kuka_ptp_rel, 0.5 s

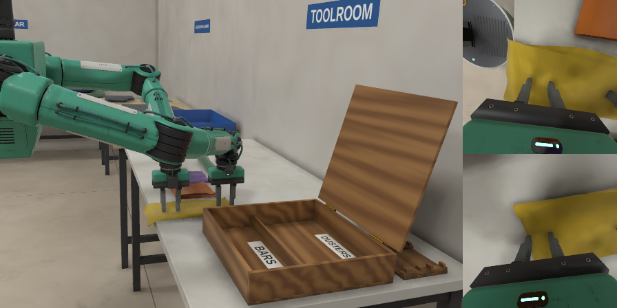R joints 73 11 -89 63 75 -79 -37, 690 -30 865, 1 0 -100, -100 0 -1, 34. L joints 88 10 -116 95 84 -64 -3, 509 -30 865, 0 -1 -100, 100 -1 0, 34. Torso joints 704. Base. Camera 274 -1346 1378, 30 92 -24, 95 -30 4

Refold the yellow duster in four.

R: PTP_REL {A1 -0.56, A2 2.23, A3 -0.17, A4 5.29, A5 -0.92, A6 -0.35, A7 3.12}
L: PTP_REL {A1 -0.20, A2 -0.20, A3 -0.19, A4 2.62, A5 -1.52, A6 -0.13, A7 3.22}
